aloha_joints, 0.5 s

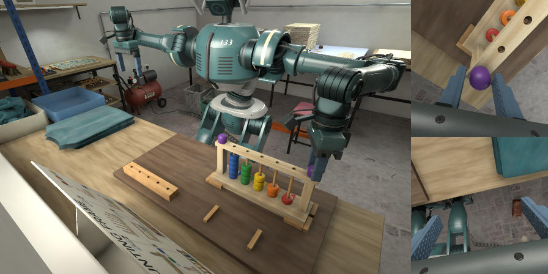R joints 120 82 -90 131 -66 110 -127, 286 -321 282, 0 0 -100, 0 -100 0, 110. L joints 49 88 -41 104 -90 98 131, 370 480 179, 0 1 -100, -90 -43 0, 37. Torso joints 335. Base. Camera 848 534 530, -66 -53 -52, -61 79 -3
[0.857, 1.532, -0.720, 1.810, -1.568, 1.714, 2.287, 0.34, 2.099, 1.435, -1.565, 2.287, -1.152, 1.913, -2.215, 1.00, 0.335, 0.000, 0.000, 0.000]

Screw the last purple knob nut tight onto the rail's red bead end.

[0.852, 1.534, -0.717, 1.814, -1.568, 1.712, 2.498, 0.21, 2.099, 1.435, -1.566, 2.287, -1.152, 1.913, -2.215, 1.00, 0.335, 0.000, 0.000, 0.000]
